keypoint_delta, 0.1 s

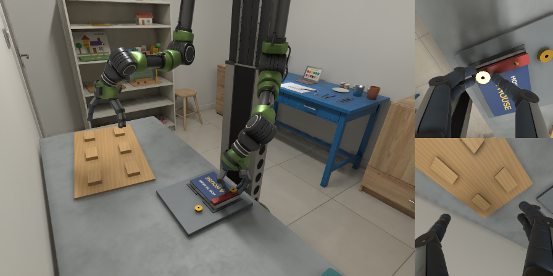R -378 387 875, -9 98 -17, 96 5 -26, 122, tips 0 -70 146, 12 69 147, -12 69 147. L 102 544 681, 1 100 1, -99 1 -12, 27, tips 0 22 146, 12 -22 147, -12 -22 146. Base. Camera 611, 1 46 89, 100 -2 0

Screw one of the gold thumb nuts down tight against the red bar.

R500500500504500499495500501t500501500i500499500m500500500 L500500501510499488486500504t500494500i500506500m500505500 B500500500
